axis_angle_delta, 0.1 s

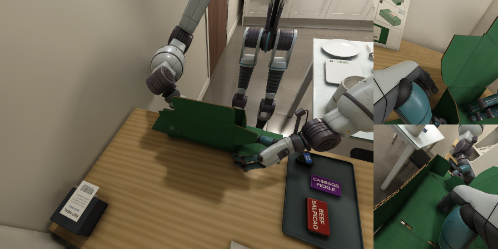R 627 -210 859, 24 0 -97, 2 100 1, 119, tips 21 -14 150, 30 132 153, 6 130 154. L 670 3 878, -18 -86 -49, -98 20 0, 59, tips 21 -19 153, 29 -98 155, 6 -98 155. Base. Camera 1033 12 1500, -52 -32 -79, -37 92 -13

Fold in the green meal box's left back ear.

right position: 0.0 0.1 -1.5; rotation: 0.90 0.43 0.10 1.4; gripper: 11.0; thumb: 0.6 0.5 0.1; index: 0.1 0.4 -0.2; middle: 0.0 0.1 0.0
left position: -0.4 -3.8 0.1; rotation: -0.78 0.29 -0.56 5.4; gripper: 6.0; thumb: 0.1 0.2 0.0; index: 0.0 0.0 0.0; middle: 0.0 0.0 0.0
base: 0.0 0.0 0.0
